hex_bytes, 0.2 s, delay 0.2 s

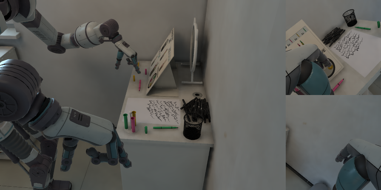R -113 456 386, 0 100 0, 100 0 5, 83, tips 21 -14 152, 22 126 154, 8 55 93. L -101 720 1303, -2 100 -2, -93 -1 38, 83, tips 22 14 152, 22 -126 154, 8 -54 93. Base. Camera 864, -1 57 82, 100 2 0

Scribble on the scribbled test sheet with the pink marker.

8008008008008008004B68008008008008008008008008007CE84E82380F7E18154C4800800800800800800800800800800800800
